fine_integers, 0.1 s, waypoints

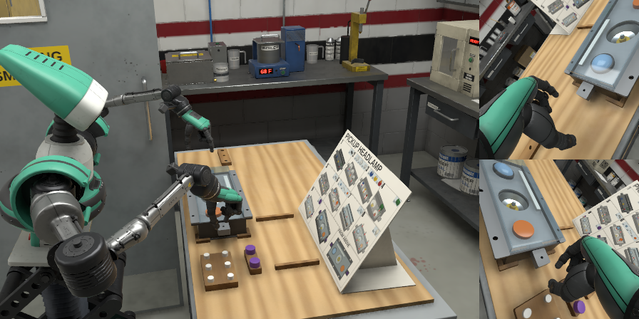R 464 -172 112, 0 6 -100, 77 64 3, 12, tips 15 26 124, 16 63 124, 6 44 73, -10 40 65, -21 39 59. L 450 316 137, 1 0 -100, -87 49 -1, 52, tips 15 -1 124, 15 -93 125, 6 -43 74, -10 -40 66, -21 -39 59. Base. Camera 348 -1269 773, 14 91 -40, 99 -17 -3
46388,-17193,11214,-13143,-28222,-746,1190,1529,2634,12355,1585,6282,12410,607,4366,7326,-980,4010,6540,-2140,3881,5912,44961,31610,13716,-15830,27064,-124,5207,1509,-78,12429,1499,-9252,12528,570,-4317,7380,-971,-3993,6562,-2115,-3897,5944,0,0,0

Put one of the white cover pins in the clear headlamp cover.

46297,-18190,10876,-10514,-29384,-640,412,1573,3564,12169,1627,5571,12235,614,4366,7149,-987,4008,6360,-2089,3937,5769,44962,31787,13629,-15810,27077,-113,5185,1531,-150,12455,1497,-9176,12561,568,-4318,7391,-981,-4004,6552,-2091,-3899,5950,-33,-41,-2
